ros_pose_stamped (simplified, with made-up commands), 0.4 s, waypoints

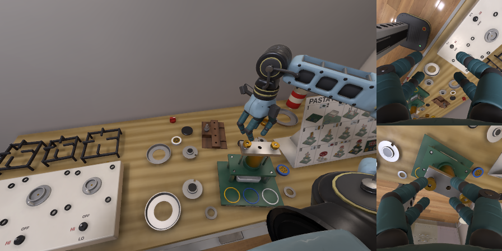R 336 -394 273, -9 0 -100, -5 -100 0, 32, tips 19 -24 131, 19 24 131, -19 24 131, -19 -24 131. L 303 240 424, 0 0 -100, 94 33 0, 49, tips 19 33 131, 19 -33 131, -19 -33 131, -19 33 131. Base. Head -29 46. Camera 123 -39 669, 61 -33 -72, -48 -88 0
right_pose: {position: {x: 0.3359, y: -0.3945, z: 0.2732}, orientation: {x: 0.999, y: -0.024, z: -0.047, w: 0.000}}
right_gripper: {position: 0.0323}
right_thumb: {thumb_x: 0.0187, thumb_y: -0.0243, thumb_z: 0.1313}
right_index: {index_x: 0.0186, index_y: 0.0242, index_z: 0.1311}
right_middle: {middle_x: -0.0186, middle_y: 0.0245, middle_z: 0.1311}
right_ring: {ring_x: -0.0186, ring_y: -0.0242, ring_z: 0.1313}
left_pose: {position: {x: 0.3027, y: 0.2400, z: 0.4237}, orientation: {x: -0.579, y: -0.815, z: 0.000, w: 0.000}}
left_gripper: {position: 0.0493}
left_thumb: {thumb_x: 0.0185, thumb_y: 0.0326, thumb_z: 0.1314}
left_index: {index_x: 0.0186, index_y: -0.0329, index_z: 0.1311}
left_middle: {middle_x: -0.0186, middle_y: -0.0328, middle_z: 0.1311}
left_ring: {ring_x: -0.0186, ring_y: 0.0328, ring_z: 0.1310}
base: {forward: 0.0000, left: 0.0000, turn_left: 0.000}
head: {pan: -0.499, tilt: 0.800}

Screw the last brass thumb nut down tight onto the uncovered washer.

right_pose: {position: {x: 0.3334, y: -0.3942, z: 0.2722}, orientation: {x: 0.954, y: 0.296, z: -0.045, w: 0.015}}
right_gripper: {position: 0.0334}
right_thumb: {thumb_x: 0.0187, thumb_y: -0.0248, thumb_z: 0.1313}
right_index: {index_x: 0.0186, index_y: 0.0249, index_z: 0.1311}
right_middle: {middle_x: -0.0186, middle_y: 0.0247, middle_z: 0.1311}
right_ring: {ring_x: -0.0186, ring_y: -0.0248, ring_z: 0.1313}
left_pose: {position: {x: 0.3031, y: 0.2399, z: 0.4236}, orientation: {x: -0.579, y: -0.815, z: 0.000, w: 0.000}}
left_gripper: {position: 0.0498}
left_thumb: {thumb_x: 0.0185, thumb_y: 0.0327, thumb_z: 0.1314}
left_index: {index_x: 0.0186, index_y: -0.0326, index_z: 0.1311}
left_middle: {middle_x: -0.0186, middle_y: -0.0330, middle_z: 0.1311}
left_ring: {ring_x: -0.0186, ring_y: 0.0327, ring_z: 0.1313}
base: {forward: 0.0001, left: 0.0002, turn_left: 0.000}
head: {pan: -0.497, tilt: 0.800}
